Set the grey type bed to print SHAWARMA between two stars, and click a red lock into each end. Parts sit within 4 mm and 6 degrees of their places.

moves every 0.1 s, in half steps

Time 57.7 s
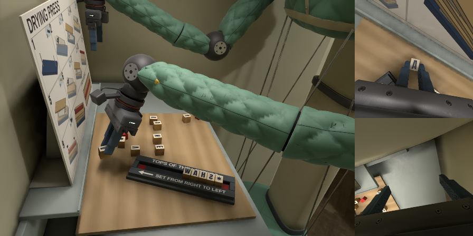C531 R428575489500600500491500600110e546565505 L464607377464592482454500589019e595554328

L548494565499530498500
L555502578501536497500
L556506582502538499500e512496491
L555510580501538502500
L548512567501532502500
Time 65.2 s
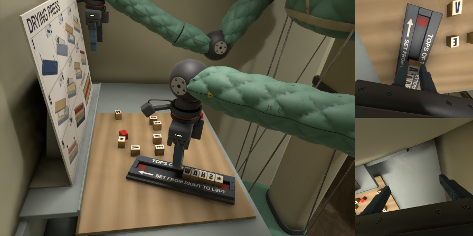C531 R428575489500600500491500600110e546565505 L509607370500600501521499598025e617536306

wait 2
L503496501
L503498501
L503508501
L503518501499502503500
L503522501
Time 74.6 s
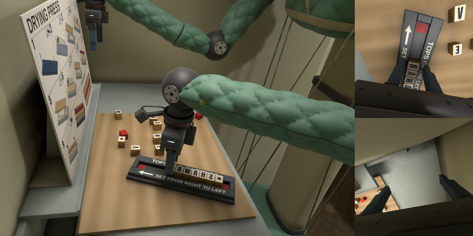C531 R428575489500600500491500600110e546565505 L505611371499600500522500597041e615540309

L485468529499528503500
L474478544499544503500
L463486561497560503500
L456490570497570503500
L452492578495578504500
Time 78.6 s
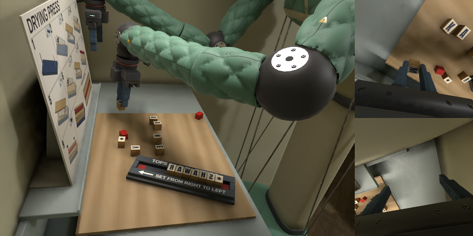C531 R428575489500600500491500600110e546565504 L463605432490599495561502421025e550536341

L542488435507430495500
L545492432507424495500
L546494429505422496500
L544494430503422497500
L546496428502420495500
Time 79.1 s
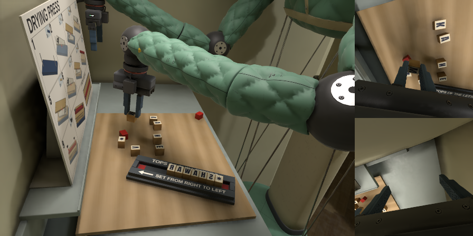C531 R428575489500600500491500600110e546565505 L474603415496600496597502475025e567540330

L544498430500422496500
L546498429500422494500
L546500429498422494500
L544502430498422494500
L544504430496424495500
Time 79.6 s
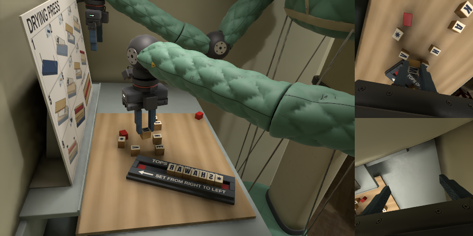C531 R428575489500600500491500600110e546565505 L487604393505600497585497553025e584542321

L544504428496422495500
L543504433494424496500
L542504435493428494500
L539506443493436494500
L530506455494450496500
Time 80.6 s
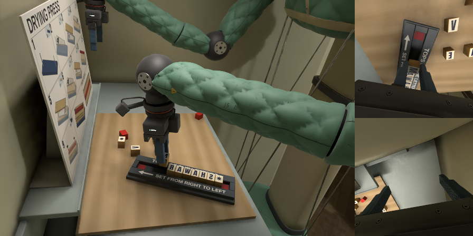C531 R428575489500600500491500600110e546565505 L499607372514599497522500598025e603543314

hold
L503498501
L501506502
L499518503
L501522502
L503522503
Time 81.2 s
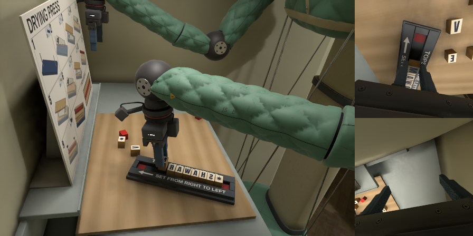C531 R428575489500600500491500600110e546565505 L499610372514599497522500598025e603544315

L505518502
L507516502
L507512502
L505506502501500502516
hold
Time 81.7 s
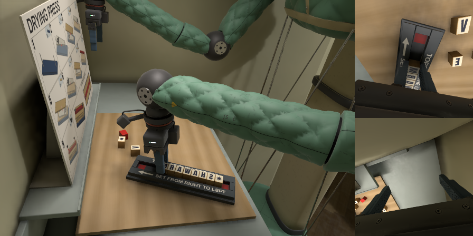C531 R428575489500600500491500600110e546565505 L500615371513599497522500598025e604545316

L503498503500500500500
hold
L502494499
L502482499
L501470502
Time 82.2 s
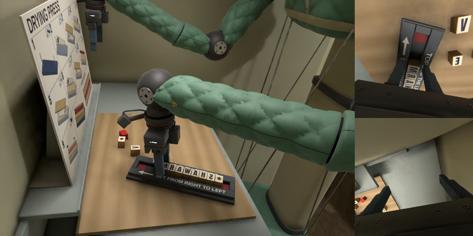C531 R428575489500600500491500600110e546565505 L500614371514599497522500598041e604544315

L501460508500504500500
L501456519503510501500
L497466544503520503500
L493478569505534502500
L491488591506548504500
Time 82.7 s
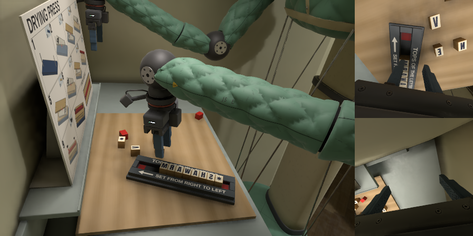C531 R429575489500600500491500600110e546565505 L499606378512599497533499594041e601544316

L488494605507556506500
L488500617507560508500
L487502614507560508500
L489504613505560507500
L491508608505558507500
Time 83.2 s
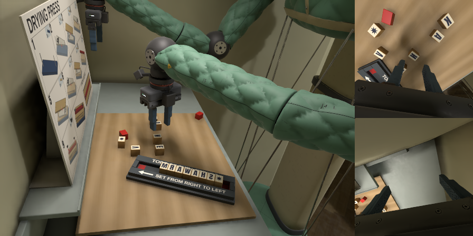C531 R428575489500600500491500600110e546565505 L495607410504600499581497559041e587549326

L492510593504550505500
L493510573502538506500
L495508551501526504500
L499506530501516502500
L501502515501508502500
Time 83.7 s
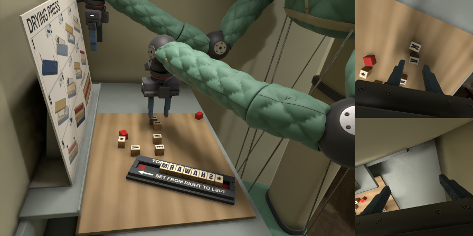C531 R428575489500600500491500600110e546565504 L493610427500600500595500530041e578552334

hold
hold
L501510502
L501524504
L503530503
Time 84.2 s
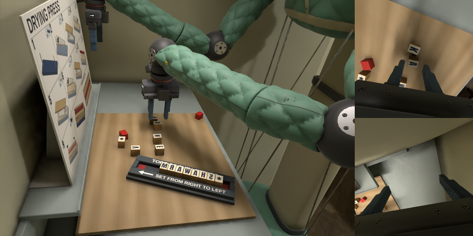C531 R428575489500600500491500600110e546565505 L493612428500600500596500528041e579553335

L503528501
L501520502
L501512502500500500460
hold
hold
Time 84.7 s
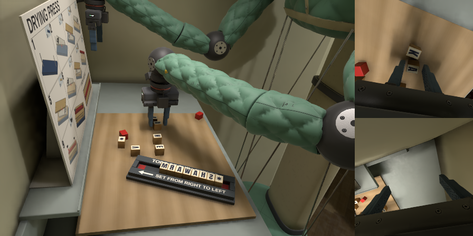C531 R428575489500600500491500600110e546565505 L493618428500600500596500529028e580554336

hold
L501494502
L501482502
L503466501
L502448495500496500500
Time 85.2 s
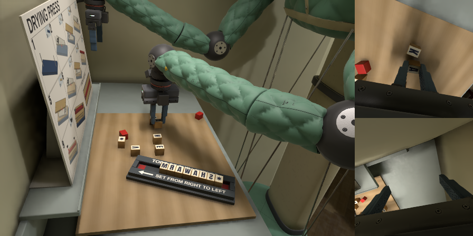C531 R428575489500600500491500600110e546565505 L493615428500600500596500529025e579553335

L501436485500490500500
L503446463500478500500
L506464440500466500500
L505480415500452500500
L503490399500442500500
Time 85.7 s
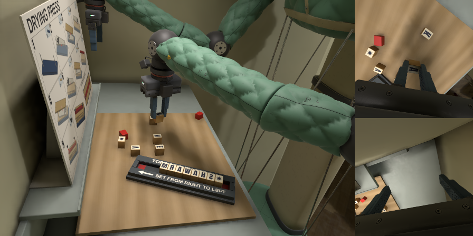C531 R428575489500600500491500600110e546565504 L493604415500600501585500552025e585549327

L504498390500438500500
L505502392498440501500
L505504392497440499500
L505506398500442500500e540482470
L503508411500450500500
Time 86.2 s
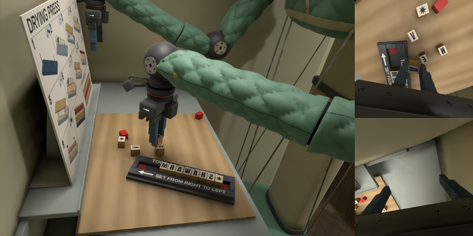C531 R428575489500600500491500600110e546565505 L494605385500600501544499590025e600544316

L504508430498460501500
L502506454498474501500
L503506473498484501500
L502502489
L501498497500498500500
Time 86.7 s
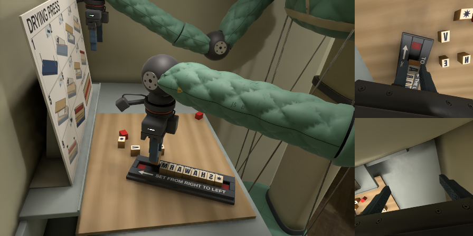C531 R428575489500600500491500600110e546565505 L495607373500600500522500598025e606543313

hold
hold
L503508503
L503518503
L503524501
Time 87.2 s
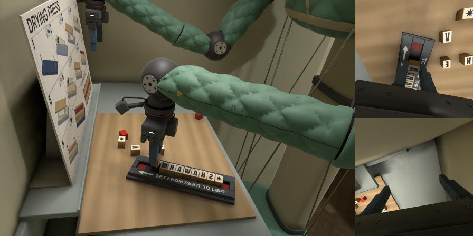C531 R428575489500600500491500600110e546565505 L495610373500600500522500598025e606543314

L503522501
L507518502
L507514502
L505510502
L505504502500500500516
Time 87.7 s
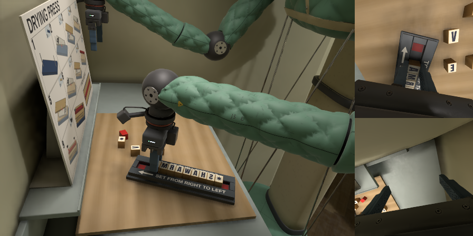C531 R428575489500600500491500600110e546565505 L495615372500600500522500598025e607545315

L503500501
hold
hold
L503494501
L503482503
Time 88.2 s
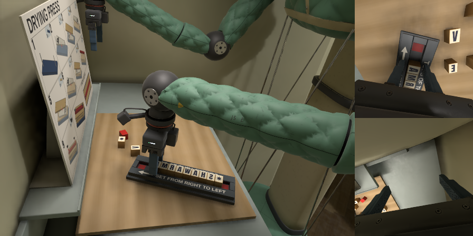C531 R428575489500600500491500600110e546565505 L496616372500600500522500598041e607545315

L501468504
L496458506500498500500
L491456510502496499493
L477464525505492496500
L460476541509488495500
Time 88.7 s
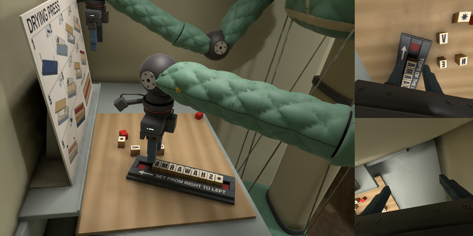C531 R429575489500600500491500600110e546565505 L493607375501600502519498598034e604544315

L443488553512484491500
L433494561514482491500
L428498570515480490500
L433502566513482489500
L444506555511484489500
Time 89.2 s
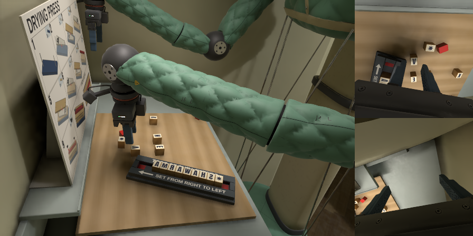C531 R428575489500600500491500600110e546565505 L475606391509598515502484599034e586554332

L455506546510486492500
L471506530505492496500
L485506516504496499500
L493502509502498499500
hold
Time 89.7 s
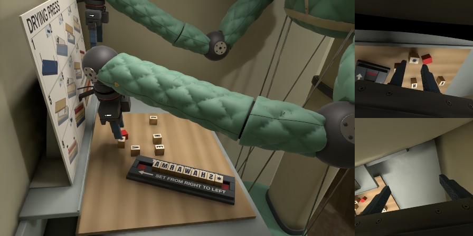C531 R428575489500600500491500600110e546565505 L467608398513597522493479598034e579557340

hold
hold
L504512505
L505526509
L508532510
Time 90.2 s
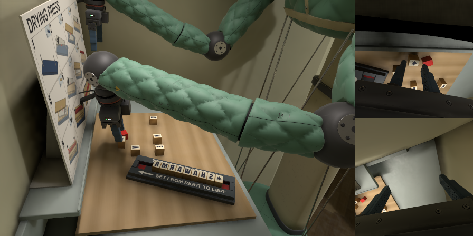C531 R428575489500600500491500600110e546565505 L467612399513597522493479598034e579557341

L507528508
L505522507
L502514506
hold
L503498503
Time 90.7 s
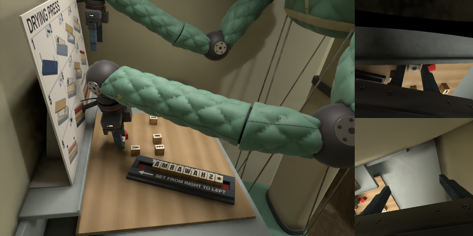C531 R428575489500600500491500600110e546565505 L468617400513597522493479598034e580559343

L503496501500498500466
hold
hold
hold
L503496503
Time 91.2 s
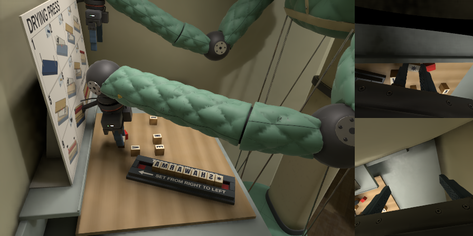C531 R428575489500600500491500600110e546565505 L468617400513597522493479598025e580559343

L503482503
L503464501
L504446499498502501500
L510438492498504501500
L522446479498508501500
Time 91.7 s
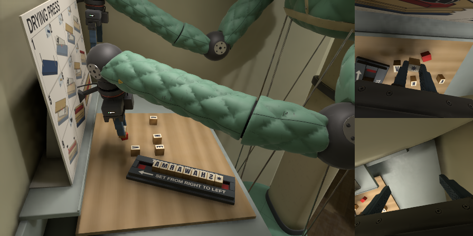C531 R428575489500600500491500600110e546565505 L469606398512597521495480598025e580557340

L533466462496512501500
L545482449494516500500
L552492440492520501500
L555500437492522501500
L555504435493520498500
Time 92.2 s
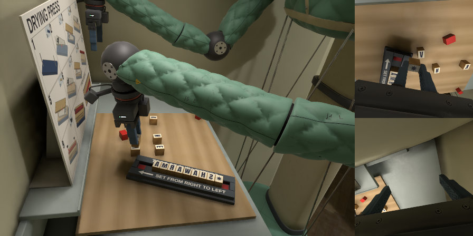C531 R428575489500600500491500600110e546565505 L482604383514598512512486598025e589550326

L547508448493518498500
L537508461494514500500
L526508473496510500500
L517506483
L508502493500502500500
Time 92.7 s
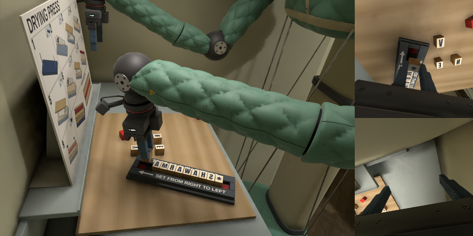C531 R428575489500600500491500600110e546565505 L489606374516598507521489597025e596545319

hold
hold
hold
L503506503492500501500
L505518502488500502500
